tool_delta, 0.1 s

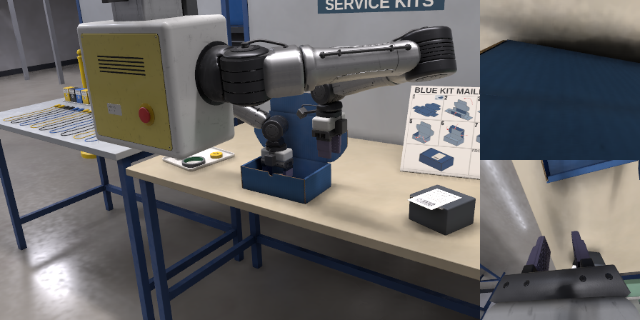R 219 437 1264, 0 100 0, 64 0 77, 39. L 85 600 1492, 0 100 0, 77 0 -64, 69. Base. Camera 1416, -2 33 94, 100 7 0

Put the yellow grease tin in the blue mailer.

R500500500 L500500497500500500507 B500500500
